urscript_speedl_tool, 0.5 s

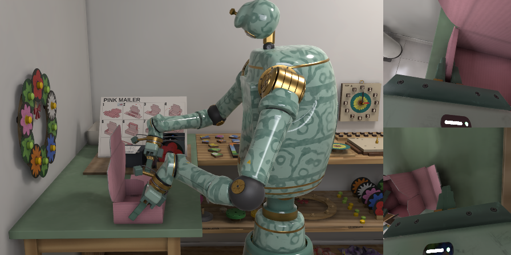R -183 566 1619, -20 88 -43, 0 44 90, 0. L -187 570 1251, -64 77 0, -1 0 100, 9. Base. Camera 600, 0 22 97, 100 1 0

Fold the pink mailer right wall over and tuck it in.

speedl(in_tool([0.000, -0.067, 0.006, 0.49, 0.04, 0.11]), a=5) # right
rq_move(255) # right
speedl(in_tool([0.000, 0.000, 0.000, 0.00, 0.00, 0.00]), a=5) # left
rq_move(255) # left
set_base([0.000, 0.000, 0.000])
